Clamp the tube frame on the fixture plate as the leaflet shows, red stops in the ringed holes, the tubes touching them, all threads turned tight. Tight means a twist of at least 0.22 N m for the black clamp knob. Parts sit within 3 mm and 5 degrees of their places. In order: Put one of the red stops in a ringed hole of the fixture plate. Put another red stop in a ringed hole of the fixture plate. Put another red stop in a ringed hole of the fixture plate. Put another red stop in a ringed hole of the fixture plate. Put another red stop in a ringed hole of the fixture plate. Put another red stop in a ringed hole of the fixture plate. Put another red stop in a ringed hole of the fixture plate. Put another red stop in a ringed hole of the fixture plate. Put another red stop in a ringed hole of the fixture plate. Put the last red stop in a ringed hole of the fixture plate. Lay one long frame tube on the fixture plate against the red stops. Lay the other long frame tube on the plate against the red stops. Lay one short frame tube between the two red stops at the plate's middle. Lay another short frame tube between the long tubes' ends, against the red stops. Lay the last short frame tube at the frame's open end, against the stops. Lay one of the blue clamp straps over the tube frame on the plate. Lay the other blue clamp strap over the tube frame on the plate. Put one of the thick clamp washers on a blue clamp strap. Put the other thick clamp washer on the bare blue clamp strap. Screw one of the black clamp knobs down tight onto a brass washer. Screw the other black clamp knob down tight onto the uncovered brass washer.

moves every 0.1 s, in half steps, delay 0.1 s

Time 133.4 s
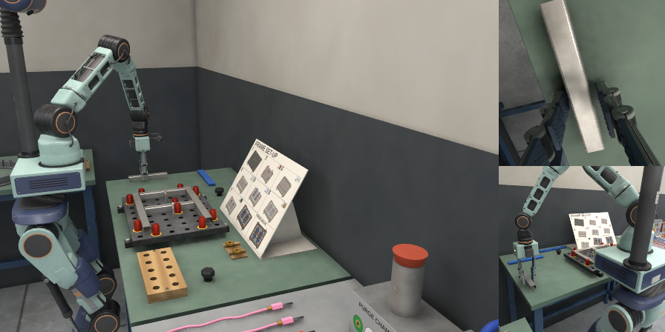C517 R381653735500600500535500406036e375511684

hold
hold
hold
hold
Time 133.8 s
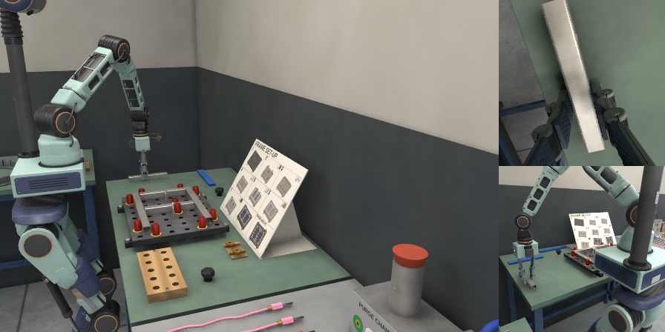C517 R381653735500600500536500407025e375511684

hold
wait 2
R501480498
R503460490
R512448468
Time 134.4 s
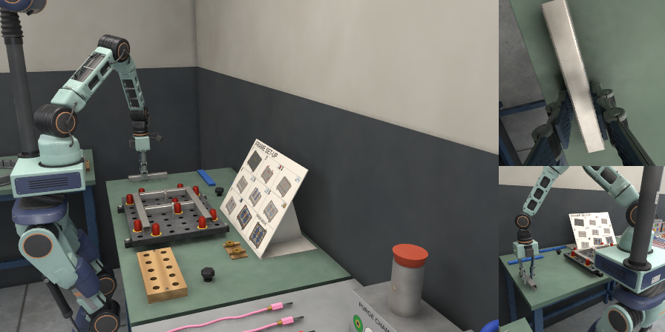C517 R381651734500600499536500407024e375510683

R522444444
R531450424
R535460410
R538470405
